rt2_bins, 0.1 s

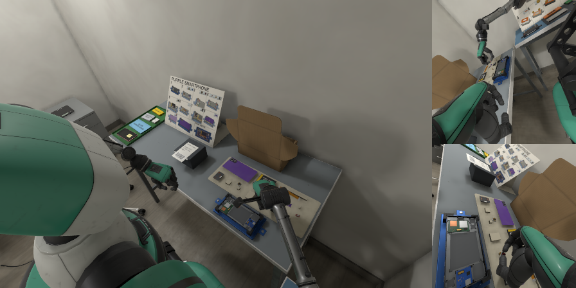R 467 -74 60, 1 2 -100, 64 77 3, 2, tips 18 34 107, 18 56 108, 7 45 63, -10 43 56, -22 42 51. L 272 233 72, 6 -12 -99, -48 87 -13, 8, tips 17 -31 106, 18 -63 107, 6 -44 74, -10 -40 66, -21 -39 60. Base. Camera 124 -321 760, 45 58 -67, 70 -70 -14

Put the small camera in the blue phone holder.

0 123 135 128 128 128 143 255 128 128 128 128 128 128 128 128 128 128 128 128 128 128 128 128 128 128 128 128 128 233 128 128 128 128 128 128 128 128 128 128 128 128 128 128 128 128 128 128
